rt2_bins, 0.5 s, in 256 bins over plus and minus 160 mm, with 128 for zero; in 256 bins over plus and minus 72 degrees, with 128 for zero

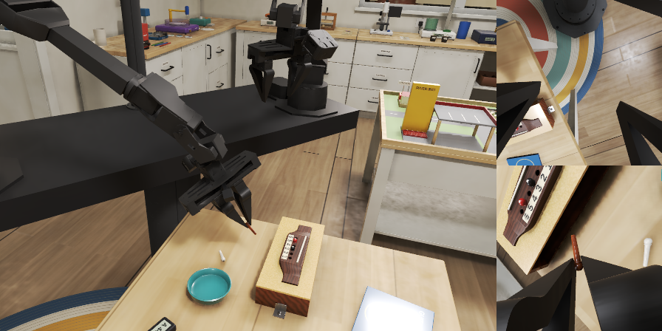R 460 -63 828, 30 37 -88, -1 -92 -39, 6. L 342 96 1009, -7 1 -100, -2 100 2, 66. Camera 890 -382 1228, -71 53 -47, 58 81 4

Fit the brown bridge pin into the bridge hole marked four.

0 159 143 165 167 179 76 250 128 128 128 128 128 128 0
